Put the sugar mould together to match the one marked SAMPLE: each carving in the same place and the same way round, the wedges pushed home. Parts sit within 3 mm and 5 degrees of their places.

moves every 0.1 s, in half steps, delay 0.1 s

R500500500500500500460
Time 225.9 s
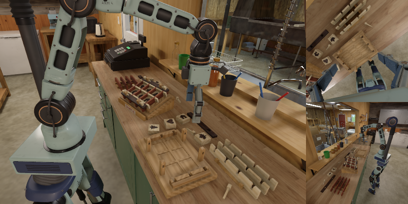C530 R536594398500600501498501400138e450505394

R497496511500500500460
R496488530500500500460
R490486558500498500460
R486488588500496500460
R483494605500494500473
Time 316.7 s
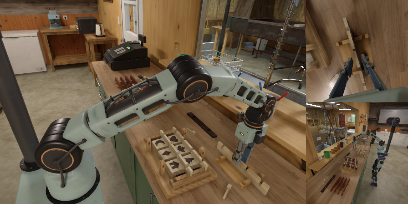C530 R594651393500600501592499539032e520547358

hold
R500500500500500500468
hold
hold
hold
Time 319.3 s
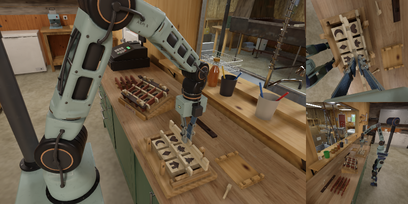C530 R531624397501600501592499540009e476506352

R400514505
R415530506
R434544504
R463542503
R487532501
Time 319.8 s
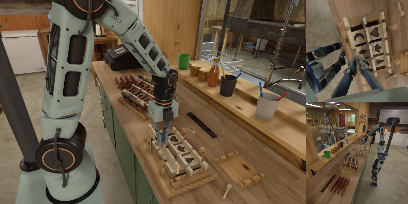C530 R509632398501600500592499540009e463502353

R500518500
hold
hold
hold
hold
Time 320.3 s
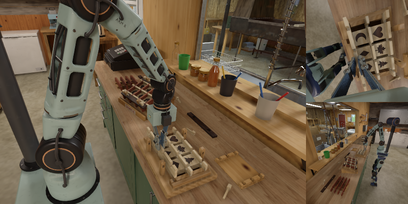C530 R508636399500600501592500540009e466502354

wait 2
R499506501
R496514501499500501500
R497518500
R500516500
R500510500
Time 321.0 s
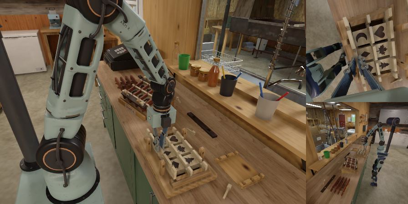C530 R508639399499600500592501540009e469503355

R503504500503500500500
R504506499504500501500
R503508497506500503500
hold
hold
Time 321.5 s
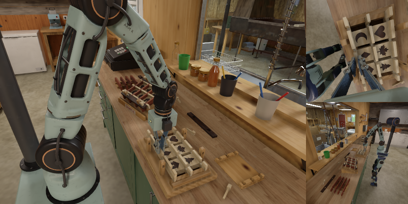C530 R508641398498600503592500540009e471504354

R499500501
hold
hold
R501502496
R501504496
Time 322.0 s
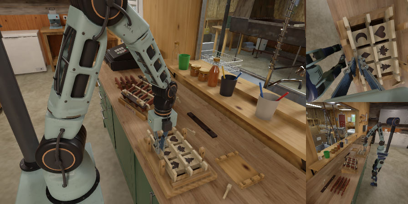C530 R508641398498600503592500540009e471504354

R501508496
R500512500
R499518501496500499500
R499518504493500496500
R500512503
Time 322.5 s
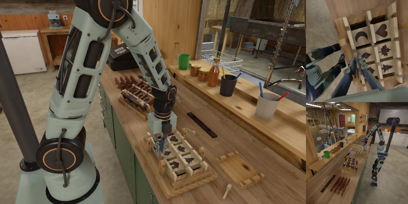C530 R508644398499600501592500540009e473505355

hold
hold
hold
R499500501500500500513
hold
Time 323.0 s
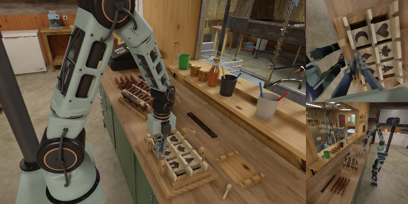C530 R508645398500600500592500540009e474506357

hold
hold
hold
hold
R501482499
R500460500500500500510
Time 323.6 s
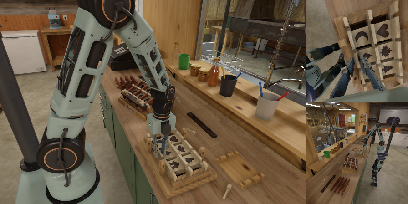C530 R508645398500600500592500540022e474506357

R497436506
R496420516
R489414537
R482422558
R478440579
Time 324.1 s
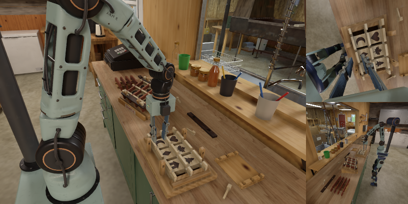C530 R506625404501600500592499540032e461501353

R473458592
R471476600
R469488605
R469496605
R469500602501502501500
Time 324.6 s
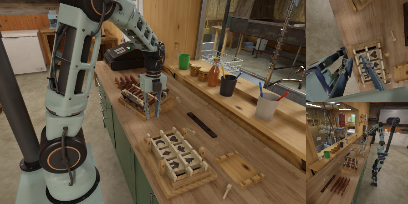C530 R499616430500600500592500540032e465503360

R468500603
R469500605
R469502605
R469502602
R469502602
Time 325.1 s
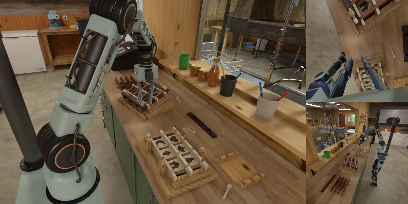C530 R490616459499600499592501539032e474512378

R471504600
R472506596
R473510586
R482512561
R490512538
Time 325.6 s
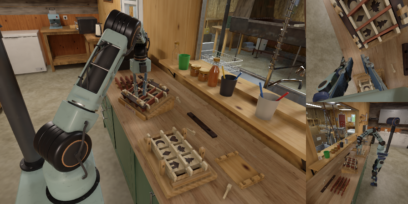C530 R483618484499600499592501539032e476526399

R497508517
R499502504
hold
hold
hold
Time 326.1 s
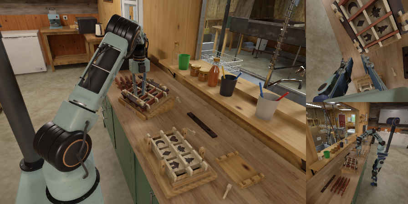C530 R482619488499600500592501539032e475529403

B500501500
B500504500
B500506500
B500509500
B500512500
B500514500
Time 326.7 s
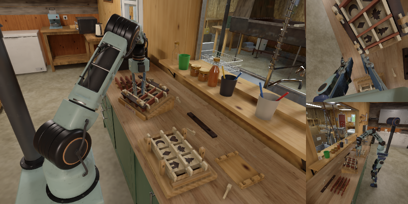C530 R481619490499600500592501539032e474529405

B500516500
B500518500
B500521500
B500523500
B500525500
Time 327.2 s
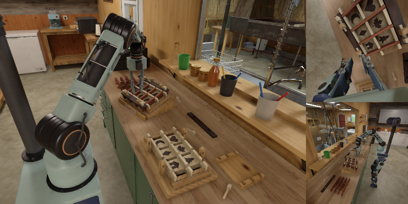C530 R477619499499600500592501539032e470529413

B500527500
B500529500
B500531500
B500533500
B500533499
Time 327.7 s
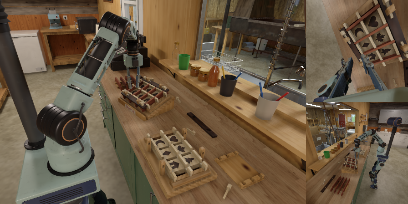C530 R471619513499600500592501539032e464529428

B500535499
B500536500
B500537500
B500538500
B500538500
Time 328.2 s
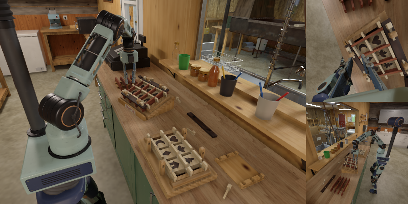C530 R463619530499600500592501539032e456529445

B500539500
B500539500
B500540500
B500540500
B500539500
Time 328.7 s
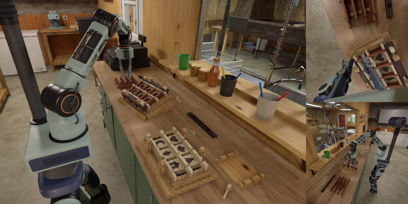C530 R454619550499600500592501538032e448529465

B500538500
B500538500
B500538500
B500537500
B500535500
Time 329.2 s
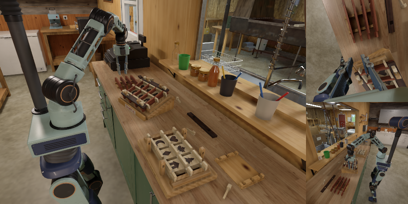C530 R446619570499600500592501538032e439529485

B500535499
B500534499
B500531500
B500529500
B500528500
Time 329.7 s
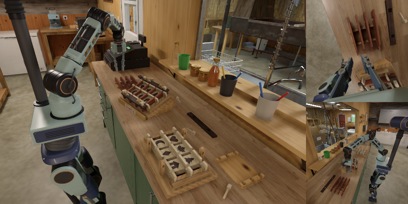C530 R438619587499600500592501538032e431529502

B500527500
B500525500
B500522500
B500520500
B500518500
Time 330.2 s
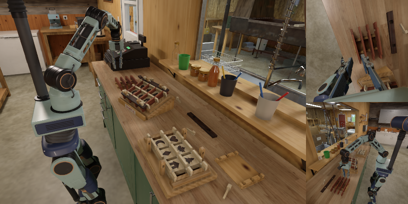C530 R432619600499600500592501538032e426529515

B500516500
B500513500
B499511500
B499508500
B500506500
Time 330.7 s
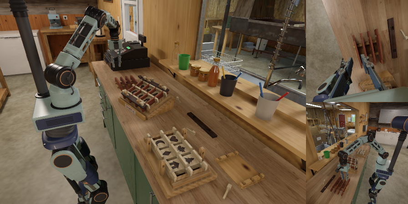C530 R429619608499600500592501538032e422529522

hold
hold
hold
hold
hold
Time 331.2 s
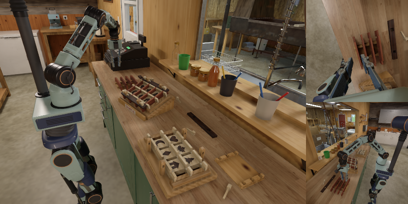C530 R429619609499600500592501538032e422529524

R500514500
R500530500
R500552500
R500568500
R500570500
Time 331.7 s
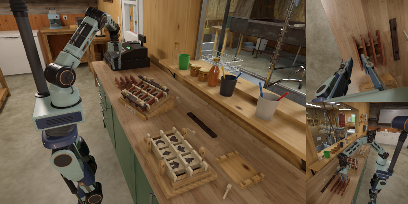C530 R429626609499600500592501538032e423531525

R500562500500502500500
R500542500
R500528500
hold
hold
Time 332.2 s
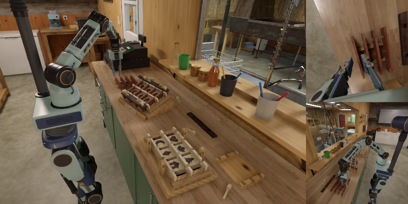C530 R428640609499600500593501537032e424536529

R500500500
hold
R501502499
R501512499
R501524499501498499500
R501536499
